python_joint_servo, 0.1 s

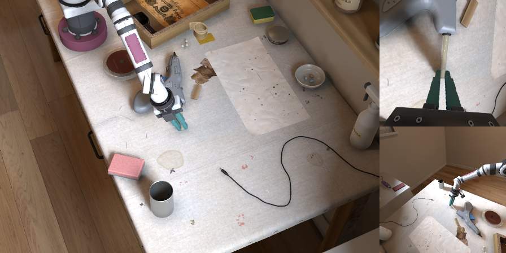R joints -8 63 66 12 55 -5, 531 152 19, 7 34 -94, 32 88 35, 10. Camera 1510 -259 1460, -54 24 -81, 41 91 0
arm.servo_j([-0.133, 1.103, 1.145, 0.210, 0.963, -0.090])
arm.gripper.move(0.010)

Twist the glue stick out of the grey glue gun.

arm.servo_j([-0.199, 1.153, 0.990, -0.085, 1.110, 0.128])
arm.gripper.move(0.000)
